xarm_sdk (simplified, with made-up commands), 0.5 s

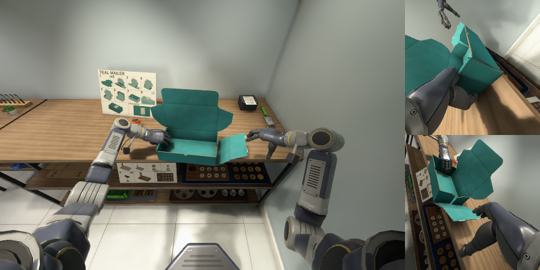R 495 -245 139, 22 13 -97, 71 66 25, 96, tips 15 -10 124, 21 103 125, 4 103 125, -12 104 121, -28 102 103. L 613 216 19, 33 -20 -92, 8 98 -18, 4, tips 14 -40 122, 21 -57 124, 4 -60 124, -12 -62 121, -28 -65 109. Base. Head 0 45. Camera 111 0 597, 71 0 -70, 0 -100 0
right.set_servo_cartesian([495.3, -244.6, 138.9, 165.5, 3.2, 131.9])
right.set_gripper_position(850)
right.move_thumb(14.9, -9.9, 123.7)
right.move_index(20.8, 103.1, 125.1)
right.move_middle(4.3, 103.1, 124.9)
right.move_ring(-12.5, 103.9, 121.5)
right.move_little(-27.8, 102.5, 103.3)
left.set_servo_cartesian([612.8, 215.8, 19.4, -169.1, 20.0, 178.9])
left.set_gripper_position(34)
left.move_thumb(13.9, -39.7, 122.1)
left.move_index(20.6, -57.3, 124.1)
left.move_middle(4.0, -59.6, 124.2)
left.move_ring(-12.5, -61.9, 121.3)
left.move_little(-27.7, -65.2, 109.2)
base.move(0.0, 0.0, 0.0)
head.move(0.0, 44.6)

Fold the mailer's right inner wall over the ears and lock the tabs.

right.set_servo_cartesian([470.9, -268.4, 105.2, 161.1, 0.3, 112.8])
right.move_thumb(15.0, -9.9, 123.7)
right.move_index(20.8, 103.1, 125.2)
right.move_middle(4.3, 103.3, 124.9)
right.move_ring(-12.2, 103.8, 121.1)
right.move_little(-27.6, 102.5, 103.5)
left.set_servo_cartesian([611.9, 211.3, 1.8, -169.3, 20.8, 178.7])
left.set_gripper_position(1)
left.move_thumb(18.9, -65.3, 109.4)
left.move_index(20.0, -44.9, 119.2)
left.move_middle(4.3, -53.2, 121.5)
left.move_ring(-12.2, -58.8, 120.3)
left.move_little(-27.6, -63.8, 109.1)
base.move(0.0, 0.2, 0.0)
